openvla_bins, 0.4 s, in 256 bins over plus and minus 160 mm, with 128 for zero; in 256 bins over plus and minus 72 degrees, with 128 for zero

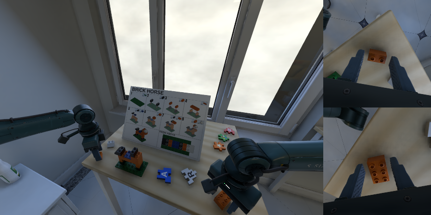R 191 291 342, 0 88 48, -52 -41 75, 46. L -287 209 493, 0 89 46, -38 -43 82, 46. Base. Camera 448, 0 -88 -48

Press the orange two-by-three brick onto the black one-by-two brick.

128 136 132 128 128 128 107 128 135 132 128 128 128 106 128 128 128
